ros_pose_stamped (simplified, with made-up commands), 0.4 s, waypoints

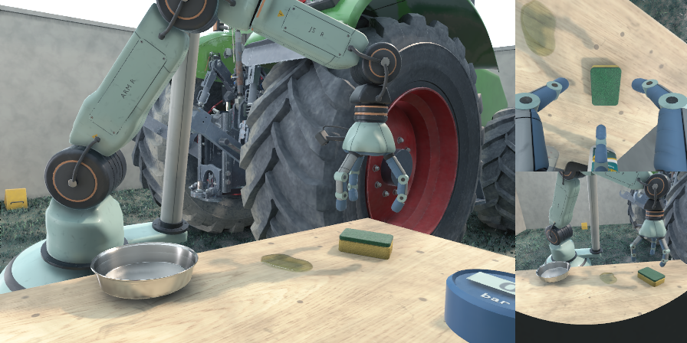R 306 413 102, 0 -1 -100, 4 100 -1, 102, tips 0 -61 147, 50 29 147, -50 29 147. Camera 751 -188 252, -79 60 -14, 60 80 4
pose: {position: {x: 0.3059, y: 0.4128, z: 0.1023}, orientation: {x: 0.018, y: 1.000, z: -0.004, w: 0.001}}
gripper: {position: 0.1022}
thumb: {thumb_x: 0.0000, thumb_y: -0.0609, thumb_z: 0.1468}
index: {index_x: 0.0505, index_y: 0.0291, index_z: 0.1470}
middle: {middle_x: -0.0505, middle_y: 0.0290, middle_z: 0.1470}

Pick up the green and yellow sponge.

pose: {position: {x: 0.2985, y: 0.4230, z: 0.0873}, orientation: {x: 0.017, y: 1.000, z: -0.001, w: 0.000}}
gripper: {position: 0.1051}
thumb: {thumb_x: 0.0000, thumb_y: -0.0609, thumb_z: 0.1459}
index: {index_x: 0.0525, index_y: 0.0301, index_z: 0.1470}
middle: {middle_x: -0.0525, middle_y: 0.0300, middle_z: 0.1470}
